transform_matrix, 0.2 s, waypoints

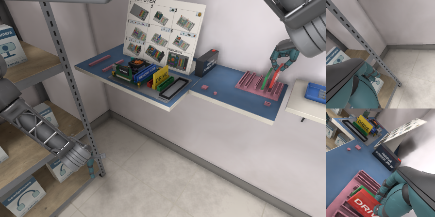R 397 -618 987, 13 -7 -99, 45 89 0, 4, tips 15 37 124, 23 57 125, 6 56 125, -10 43 56. L 75 112 632, -1 0 -100, -88 -48 1, 96, tips 15 12 123, 21 -106 124, 4 -106 125, -13 -107 122. Camera -371 -267 1364, 76 11 -64, 15 -99 0
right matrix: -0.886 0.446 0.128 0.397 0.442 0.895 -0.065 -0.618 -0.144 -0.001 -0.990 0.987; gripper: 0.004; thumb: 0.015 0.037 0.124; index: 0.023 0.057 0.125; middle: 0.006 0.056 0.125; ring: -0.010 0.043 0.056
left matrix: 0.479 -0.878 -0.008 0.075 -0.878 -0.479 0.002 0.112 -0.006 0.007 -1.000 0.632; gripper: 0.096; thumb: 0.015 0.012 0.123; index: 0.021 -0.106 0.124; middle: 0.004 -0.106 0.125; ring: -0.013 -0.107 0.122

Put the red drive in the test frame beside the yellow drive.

right matrix: -0.886 0.446 0.129 0.397 0.441 0.895 -0.066 -0.618 -0.144 -0.001 -0.990 1.008; gripper: 0.000; thumb: 0.018 0.063 0.112; index: 0.021 0.045 0.120; middle: 0.005 0.043 0.118; ring: -0.010 0.043 0.055
left matrix: 0.479 -0.878 -0.008 0.075 -0.878 -0.479 0.002 0.111 -0.005 0.007 -1.000 0.632
